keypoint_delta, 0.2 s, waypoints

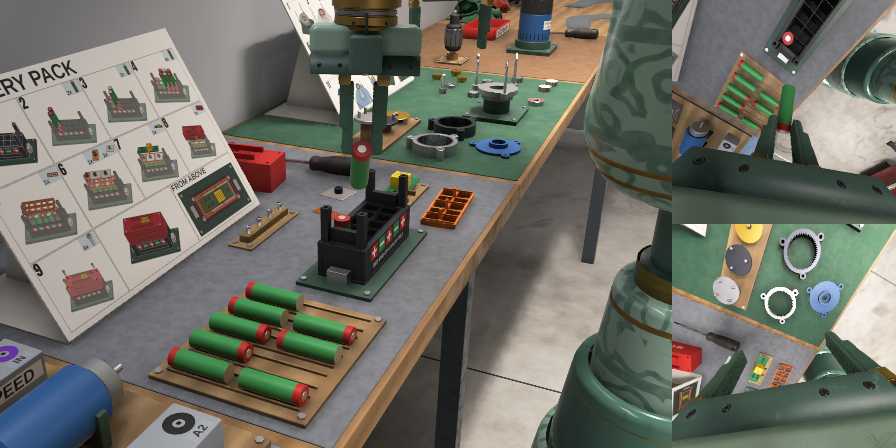R 193 263 1293, 0 100 0, 98 0 20, 110. L 27 258 756, -2 99 -11, 100 2 -2, 20. Base. Camera 467, 0 42 91, 100 0 0

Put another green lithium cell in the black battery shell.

R500500501500501499500501499 L514504573468488443487488460 B500500500
